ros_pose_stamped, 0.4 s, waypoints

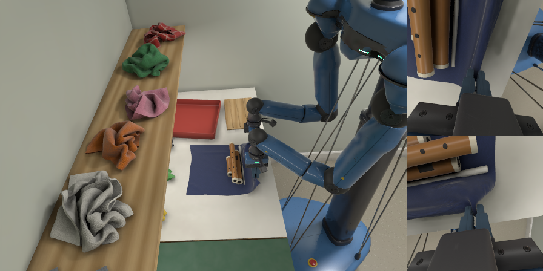R 307 -256 825, 0 0 -100, -17 -99 0, 9. L 351 -63 822, 0 0 -100, -99 17 0, 8. Base. Camera 630 750 1855, -6 -73 -68, -98 16 -8
right_pose: {position: {x: 0.3072, y: -0.2560, z: 0.8248}, orientation: {x: -0.997, y: 0.083, z: -0.002, w: 0.001}}
right_gripper: {position: 0.0088}
left_pose: {position: {x: 0.3510, y: -0.0629, z: 0.8220}, orientation: {x: 0.643, y: -0.765, z: 0.001, w: 0.001}}
left_gripper: {position: 0.0075}
base: {forward: 0.0000, left: 0.0000, turn_left: 0.000}

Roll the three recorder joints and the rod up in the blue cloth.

right_pose: {position: {x: 0.3304, y: -0.2602, z: 0.8396}, orientation: {x: -0.997, y: 0.083, z: -0.005, w: 0.000}}
right_gripper: {position: 0.0040}
left_pose: {position: {x: 0.3727, y: -0.0681, z: 0.8390}, orientation: {x: 0.644, y: -0.765, z: 0.004, w: -0.002}}
left_gripper: {position: 0.0069}
